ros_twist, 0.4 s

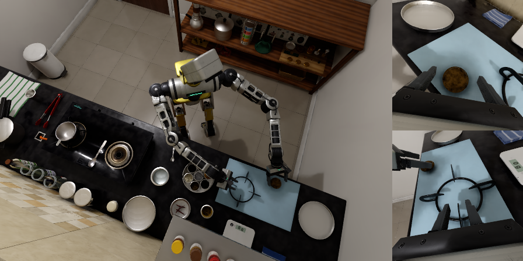R 664 111 67, 43 60 -67, 82 -58 0, 36. L 704 376 49, 74 1 -67, 1 -100 0, 97. Base. Camera 698 -122 1309, -32 6 -94, 22 98 -1

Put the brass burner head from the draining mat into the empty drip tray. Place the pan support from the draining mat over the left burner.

right_twist: {linear: {x: 0.003, y: 0.007, z: -0.050}, angular: {x: 0.00, y: 0.00, z: 0.00}}
right_gripper: {position: 0.036}
left_twist: {linear: {x: 0.008, y: 0.002, z: -0.040}, angular: {x: 0.00, y: 0.00, z: 0.00}}
left_gripper: {position: 0.097}
cmd_vel: {linear: {x: 0.000, y: 0.000}, angular: {z: 0.000}}
